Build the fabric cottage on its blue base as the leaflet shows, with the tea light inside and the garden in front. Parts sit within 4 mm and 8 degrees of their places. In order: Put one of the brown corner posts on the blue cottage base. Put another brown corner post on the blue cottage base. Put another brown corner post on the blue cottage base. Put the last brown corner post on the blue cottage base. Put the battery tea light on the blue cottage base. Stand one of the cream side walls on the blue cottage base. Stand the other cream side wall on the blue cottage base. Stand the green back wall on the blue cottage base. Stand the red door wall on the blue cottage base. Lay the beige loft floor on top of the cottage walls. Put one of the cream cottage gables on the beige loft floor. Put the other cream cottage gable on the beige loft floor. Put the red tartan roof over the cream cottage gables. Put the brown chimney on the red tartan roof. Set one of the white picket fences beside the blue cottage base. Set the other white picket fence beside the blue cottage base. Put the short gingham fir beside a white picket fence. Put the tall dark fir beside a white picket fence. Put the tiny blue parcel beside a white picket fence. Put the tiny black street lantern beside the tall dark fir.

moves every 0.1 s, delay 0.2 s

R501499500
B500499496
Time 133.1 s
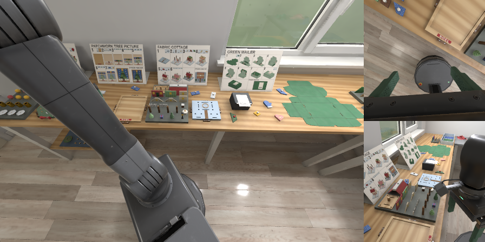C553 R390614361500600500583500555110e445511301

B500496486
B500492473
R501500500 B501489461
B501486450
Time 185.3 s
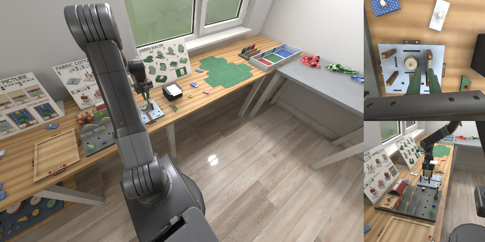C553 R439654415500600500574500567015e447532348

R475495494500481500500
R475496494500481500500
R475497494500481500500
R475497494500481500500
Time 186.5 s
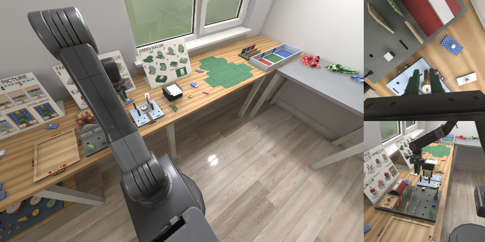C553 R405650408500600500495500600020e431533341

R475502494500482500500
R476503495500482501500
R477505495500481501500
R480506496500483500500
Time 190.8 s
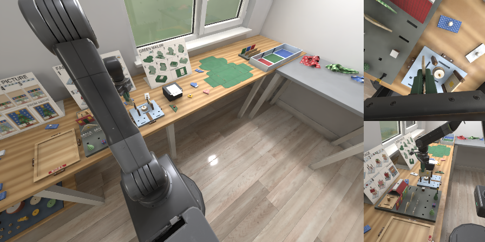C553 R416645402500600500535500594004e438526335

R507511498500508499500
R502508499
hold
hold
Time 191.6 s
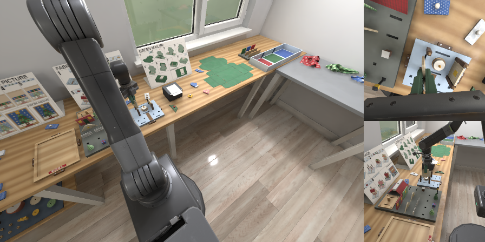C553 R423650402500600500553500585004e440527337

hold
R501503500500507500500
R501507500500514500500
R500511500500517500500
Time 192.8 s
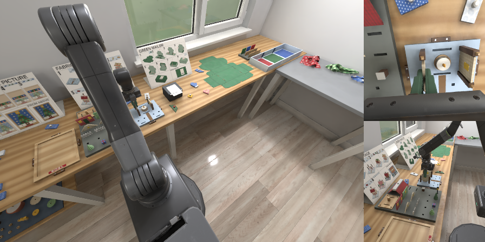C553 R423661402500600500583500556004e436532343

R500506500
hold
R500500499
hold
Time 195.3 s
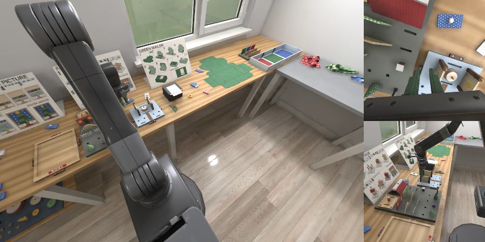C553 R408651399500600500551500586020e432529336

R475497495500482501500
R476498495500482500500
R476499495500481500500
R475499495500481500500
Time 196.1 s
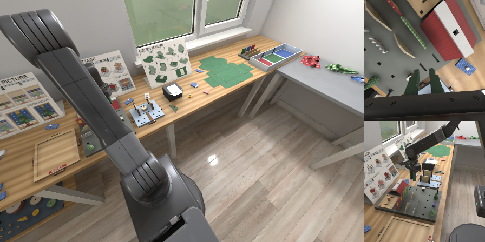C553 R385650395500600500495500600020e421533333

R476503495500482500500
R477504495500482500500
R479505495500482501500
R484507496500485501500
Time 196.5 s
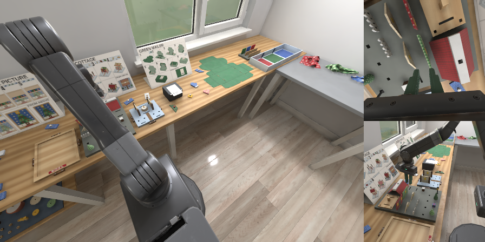C553 R374651393500600500467500594020e416536332

R490508498501489500500
R495504499501494500500
hold
hold
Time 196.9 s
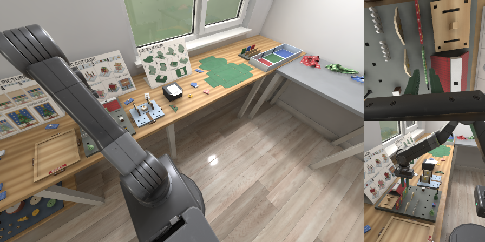C553 R367655391500600500445500583020e411540332

hold
R501500500
hold
R502500500
hold
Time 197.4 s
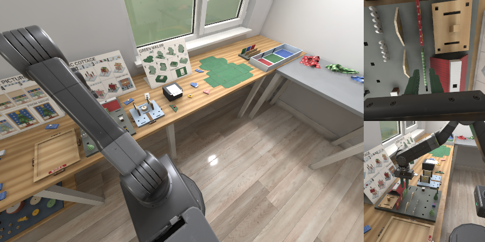C553 R366655391500600500445500583020e411540332

hold
hold
R501509500
R501519499
R501521499
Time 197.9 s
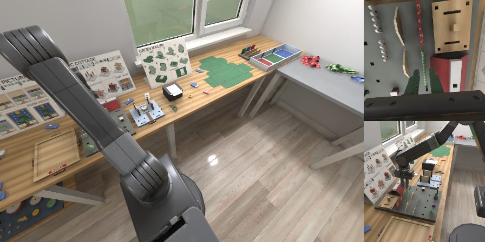C553 R367655391500600500445500583020e411540332

R501516499
R501509500
hold
hold
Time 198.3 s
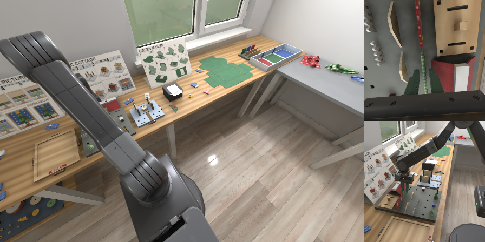C553 R367663391500600500445500583020e408543335

R501499499500500500480
hold
hold
hold
hold
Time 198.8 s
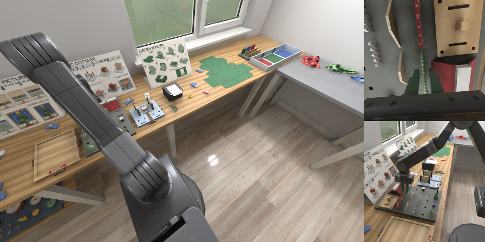C553 R367664391500600500445500583005e408544335

hold
R501498500
R501491500
R503483500
R515477505500502501500
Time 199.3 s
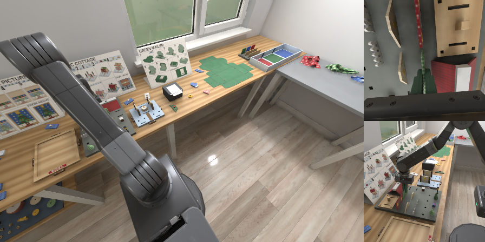C553 R367664391500600500445500583004e408544335

R529475510500505500500
R539475515500506500500
R544478517500506500500
R547482518499506500500
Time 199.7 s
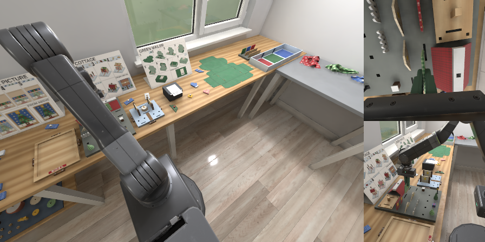C553 R375654395500600500449500586004e414538334

R547484518500506500500
R548486518500506499500
R549487518500506499500
R549490519500506500500
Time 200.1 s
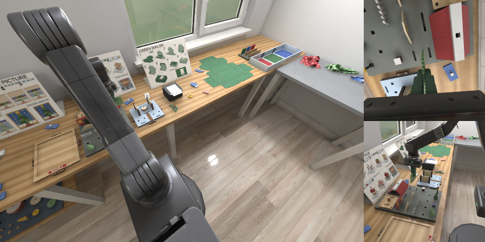C553 R398645404500600500458500591004e429531337

R549494519500506500500
R548500518500506499500
R544506517500506499500
R530515511501505500500
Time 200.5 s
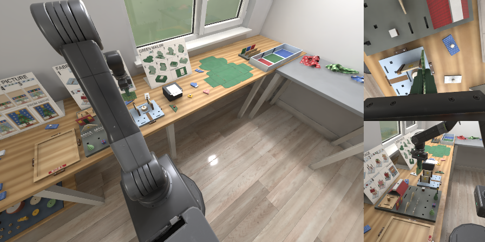C553 R417643412499600500466500594004e437529339

R515519504501503500500
R504513500
hold
R500499499
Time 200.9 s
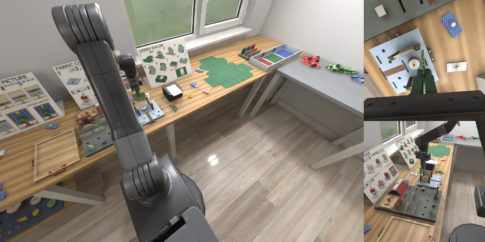C553 R428649416500600500471500596004e442532345

hold
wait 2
R499499499
R499498498
hold
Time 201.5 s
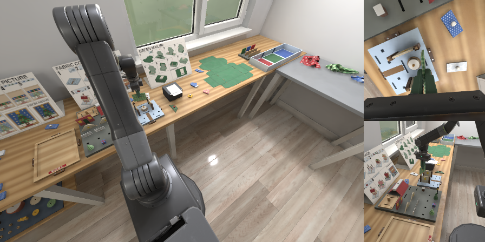C553 R428650416500600500471500596004e441532346

R500499499
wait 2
R501500500
R501501500500499500500
R501503500500496500500
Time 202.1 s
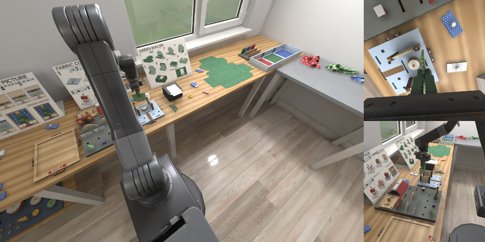C553 R428650416500600500471500596004e441532345

R500506499500492500500
R500509499500488500500
R500512499500487500500
R500514499500487500500
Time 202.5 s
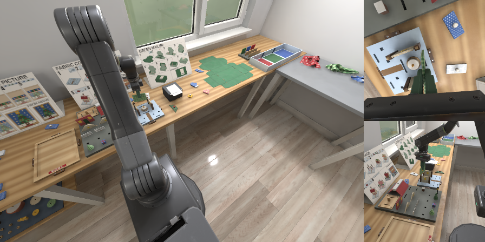C553 R428651416500600500465500594004e441533347

R500514499501488500500
R500514499501492500500
R500513499
R500510499500499500500
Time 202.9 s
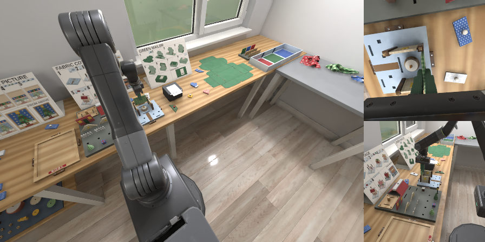C553 R428657416500600500447500585004e440536349

R500507499
R500506499
R500506499
hold
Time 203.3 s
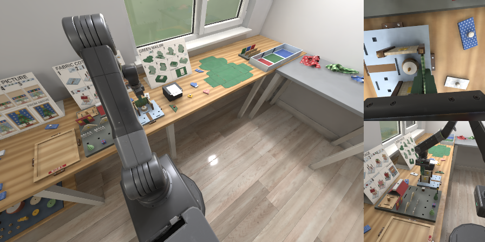C553 R428662416500600500445500583004e439538352

hold
hold
R500500499500500500511
hold
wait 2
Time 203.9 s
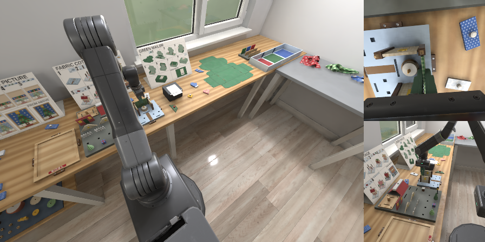C553 R428664416500600500445500583004e438539352

hold
hold
R499489499
R498473498
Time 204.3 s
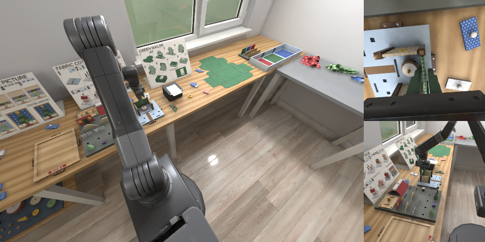C553 R428664416500600500445500583015e438539352

R486468492
R467477484
R454487478500500500505
R451491476
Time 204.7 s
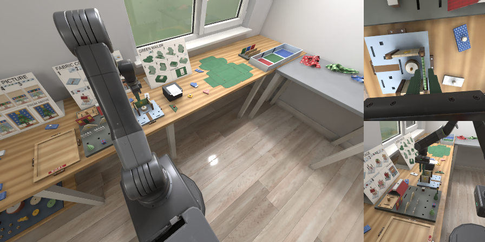C553 R423654414500600500445500583015e439534347

R451494476
R451495477
R451496477
R451497476
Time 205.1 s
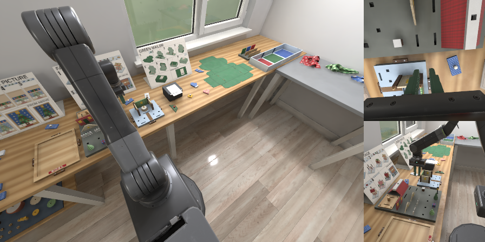C553 R399651403500600500445500583020e428532338

R451499476
R451499476
R451500476
R451501477
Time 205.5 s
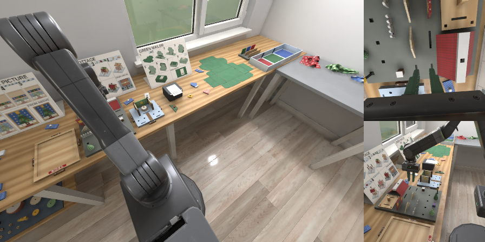C553 R380650393500600500445500583020e420533333

R452503477
R452504477
R458506480
R469509485
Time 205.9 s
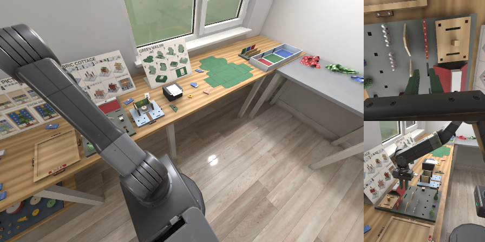C553 R355652382500600500445500583020e406539326

R483509491
R494504496
hold
hold
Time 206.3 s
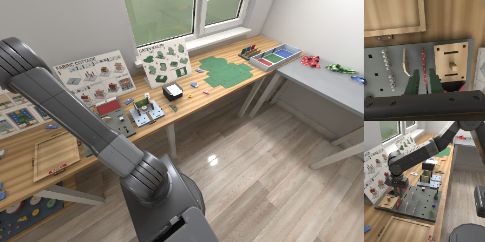C553 R346655377500600500445500583020e401543324

hold
hold
R502499500
R503499501
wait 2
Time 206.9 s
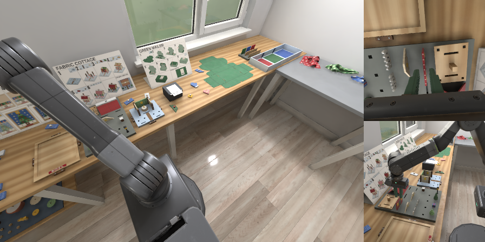C553 R346655377500600500445500583020e401543324

hold
R501509499
R500518499
R500520499
R501516499
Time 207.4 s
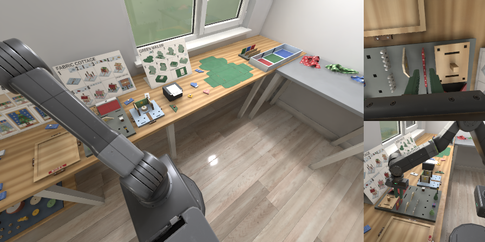C553 R346658377500600500445500583020e400544325

R501509500
hold
hold
R502499499500500500480
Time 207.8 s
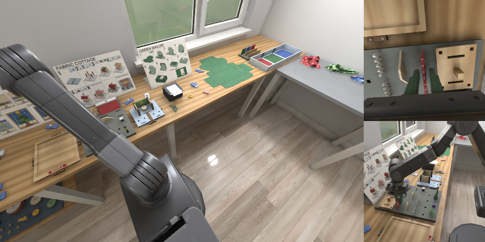C553 R346664377500600500445500583020e398547326

hold
R501499500
hold
hold
hold
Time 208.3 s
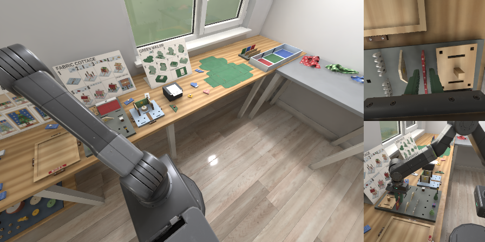C553 R346664377500600500445500583005e398547326

R501498499
R501491499
R504483500
R517477504500501500500
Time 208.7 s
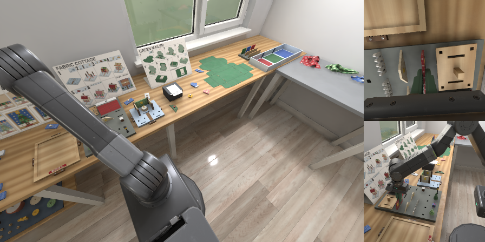C553 R346663377500600500445500583004e398547326

R531475508500503500500
R543477511500505500500
R549481512500505500500
R552485513500504500500
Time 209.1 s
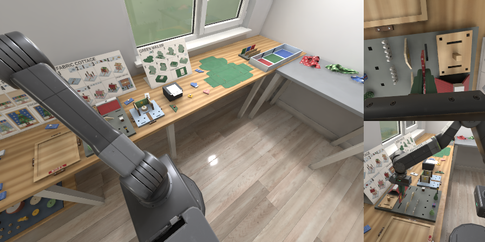C553 R355654380500600500447500585004e404540325

R553487513500505500500
R553489513500505500500
R553490512500504499500
R553492512500504499500
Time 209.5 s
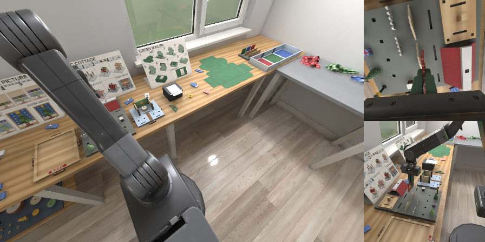C553 R378647386499600500454499589004e418531327

R553493513500505499500
R554493513500505500500
R554494513500505500500
R554497512500505499500
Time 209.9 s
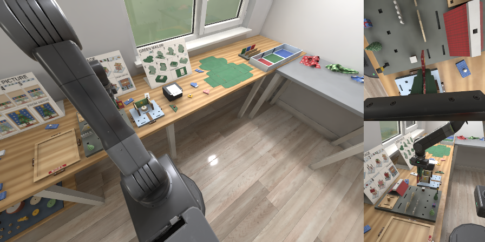C553 R401644392500600500460500592004e430525328

R553499513500504499500
R552502513500504499500
R549506512500505500500
R536512508501504500500
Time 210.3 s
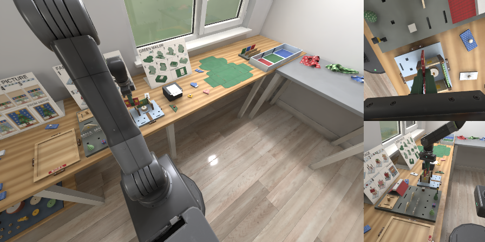C553 R425643398499600500467500594004e441523331

R520516504501502499500
R508511501
hold
R500500498
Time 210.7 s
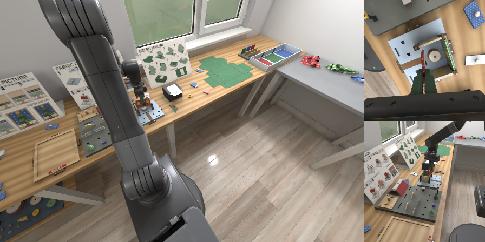C553 R438649402500600500471500596004e447524337

hold
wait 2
R499499499
R499499498
hold
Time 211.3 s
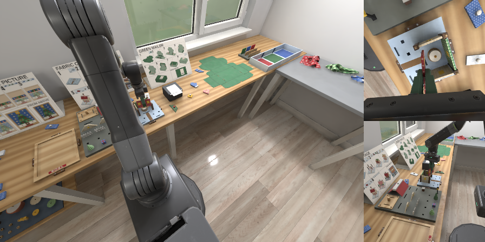C553 R438650401500600500471500596004e447524337

hold
hold
R499503499500496500500
R499508499500491500500
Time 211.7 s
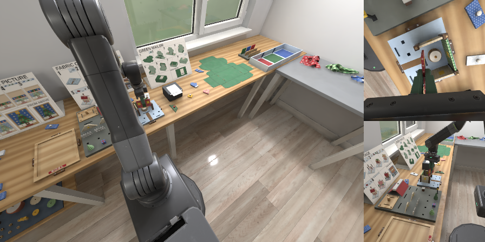C553 R438649401500600500471500596004e447524337

R500511499500488500500
R500512499500487500500
R500513499500487500500
R500514499500488500500
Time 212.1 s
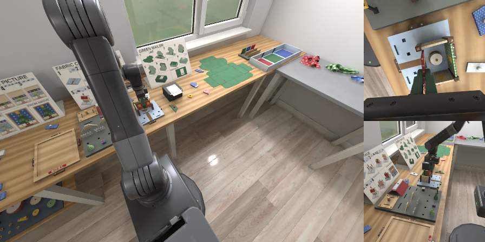C553 R438653401500600500458500591004e446526339

R500514499500492501500
R500513500
R501510499
R501507499501500500500
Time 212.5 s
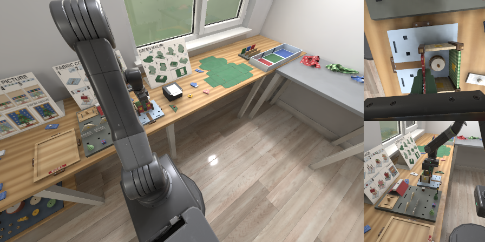C553 R438660401499600499445500584004e444529343

R500506499
R500506499
R500503499
R500501499500500500500
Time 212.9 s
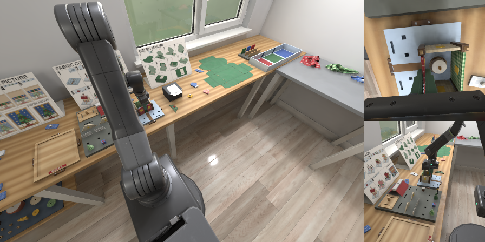C553 R438664401500600500445500583004e444531345

hold
hold
R500499499
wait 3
R500499499500500500511
hold
hold
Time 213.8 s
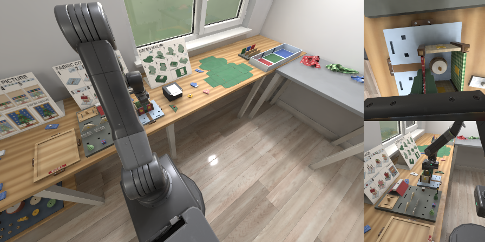C553 R438664401500600500445500583004e443531345

hold
R500493499
R499478499
R490469499
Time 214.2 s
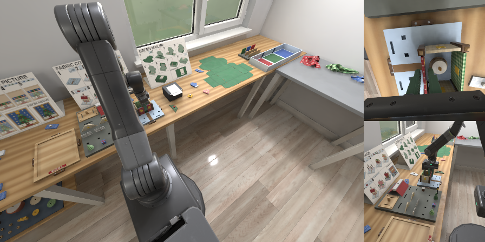C553 R438664401500600500445500583015e443531345

R470473498
R454482497500499500517
R447490497
R447494497
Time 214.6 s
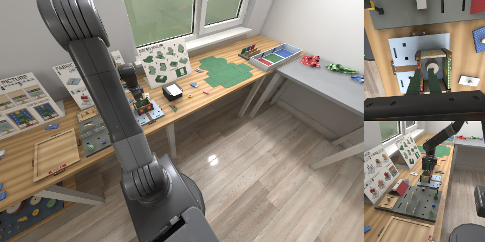C553 R428652401500600500445500583015e443527339

R447496496
R446497496
R446499497
R446500497500499500500
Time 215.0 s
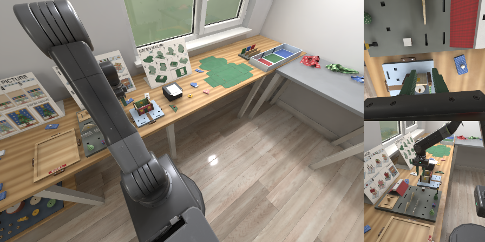C553 R405650399500600500444500583032e432529336

R447502497
R447502497
R447503497
R447504496500499501500
